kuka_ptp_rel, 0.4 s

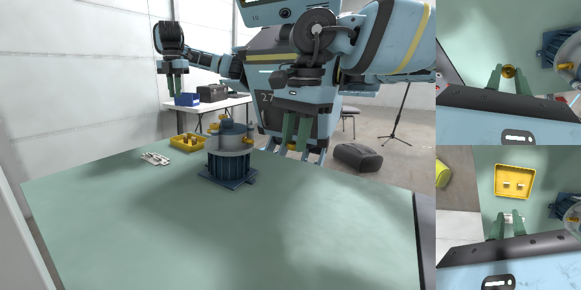R joints 146 62 -100 118 -72 97 38, 429 -297 220, -1 0 -100, -30 95 0, 18. L joints 122 43 -84 105 94 -96 39, 503 197 159, 1 -1 -100, -40 -92 1, 28. Torso joints 376. Base. Camera 915 335 311, -71 -61 -36, -65 76 -1

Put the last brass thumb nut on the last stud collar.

R: PTP_REL {A1 0.07, A2 -0.01, A3 0.05, A4 -0.02, A5 0.05, A6 0.06, A7 0.01}
L: PTP_REL {A1 5.84, A2 -6.13, A3 0.46, A4 0.62, A5 5.38, A6 -2.41, A7 33.12}
L: GRIP(22.3)
